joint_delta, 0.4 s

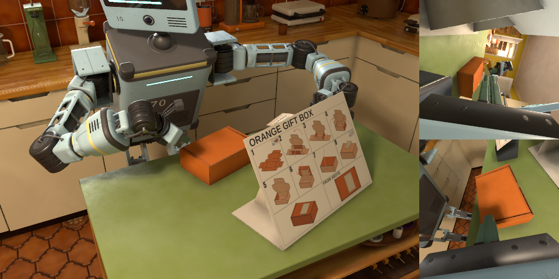R joints 97 37 -56 110 114 -80 -33, 420 -45 131, -29 68 -67, 95 28 -13, 0. L joints 118 78 -99 90 -5 69 -10, 497 335 148, 14 -98 -14, -3 -15 99, 0. Torso joints 384. Base. Camera 1422 -406 762, -79 35 -51, 42 91 -2

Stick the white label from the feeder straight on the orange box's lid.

R503495495525461511486501 L496556523774431218565500
